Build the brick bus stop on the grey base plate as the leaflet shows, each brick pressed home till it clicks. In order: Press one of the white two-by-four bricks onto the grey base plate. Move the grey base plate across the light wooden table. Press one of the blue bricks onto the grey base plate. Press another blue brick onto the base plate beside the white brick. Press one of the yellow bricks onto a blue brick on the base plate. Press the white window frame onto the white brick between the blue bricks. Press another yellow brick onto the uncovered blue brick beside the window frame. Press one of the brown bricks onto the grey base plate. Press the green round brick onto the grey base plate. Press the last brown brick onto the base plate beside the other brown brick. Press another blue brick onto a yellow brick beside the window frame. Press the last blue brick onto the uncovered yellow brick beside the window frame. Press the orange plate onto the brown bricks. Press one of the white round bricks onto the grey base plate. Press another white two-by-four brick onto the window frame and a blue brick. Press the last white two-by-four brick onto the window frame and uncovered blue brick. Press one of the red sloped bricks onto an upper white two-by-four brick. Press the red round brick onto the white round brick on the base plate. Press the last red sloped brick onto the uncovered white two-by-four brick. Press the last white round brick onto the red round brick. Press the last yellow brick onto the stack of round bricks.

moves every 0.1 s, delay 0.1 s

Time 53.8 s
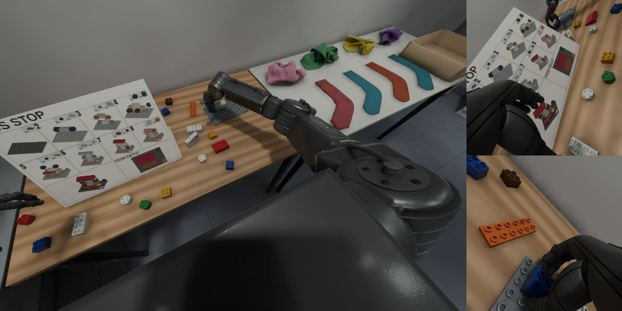C560 R471636392499600500447500585036t512514604i520563605m505563605r492536547l482535543e543585326 L382594257501600500477500403081t513510603i518411604m503410605r489410602l476412586e391565164

R512470464500485500500r500499503l500500503e540492501
R518477448500480500500r500500502l500500502e551495496
R522485437500477500500r500499502l500500501e555498491
R523492431500475500500t500501500r500499502l500500501e555498488
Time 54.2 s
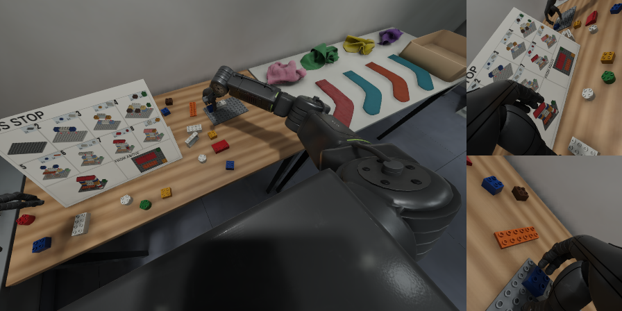C560 R474627384499600501438499578044t513510604i520568605m505567605r492534552l481534547e554583326 L382594256501600500477500403081t513510603i518411604m503410605r489410602l476412586e391566164

R524495428499474500500r500500503l501499503
R524497427499474500500
R524497426499474499500
R524497426499474499500
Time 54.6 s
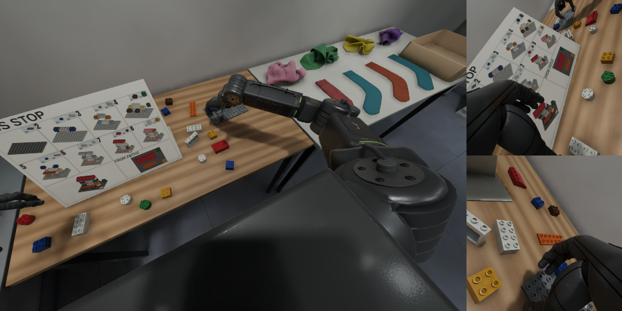C560 R481625363499600502419498559043t513511604i520567605m505567605r492533555l482533550e571582322 L382594257501600500477500403081t513510603i518411604m503410605r489410602l476412586e390565164

R524497426498474499500
R524497427498474499500
R524498428498474500500
R522500431499475500500
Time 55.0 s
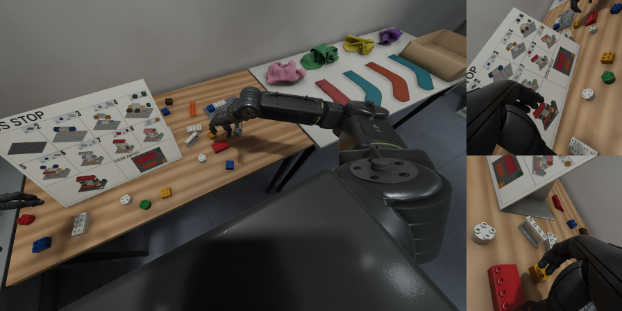C560 R488624340500600501406500534043t513511604i520567605m505567605r492534556l482533550e583579317 L381594257501600500477500403081t513510603i518411604m503410605r489410602l476412586e390565164

R521503437499477500500
R516509450499482500500
R511514466499488500500
R506513481499493500500
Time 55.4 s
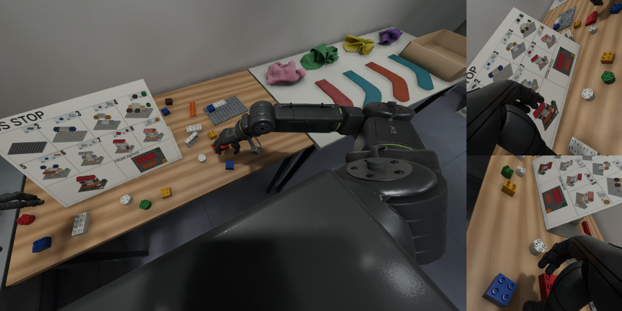C560 R494624320500600501401500510043t513511604i520567605m505567605r492534556l482533550e592576312 L381594257501600500477500403081t513510603i518411604m503410605r489410602l476412586e390565164

R503508491
hold
hold
hold
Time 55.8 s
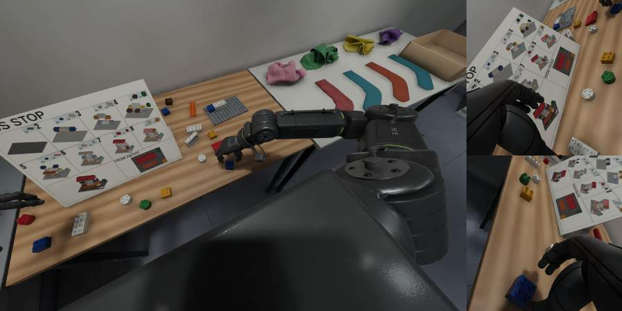C560 R496628316500600501400500504043t513511604i520567605m505567605r492534556l482533550e593576311 L381594257501600500477500403081t513510603i518411604m503410605r489410602l476412586e390565164

hold
R501509499
R501518499
R501525499
R501525499
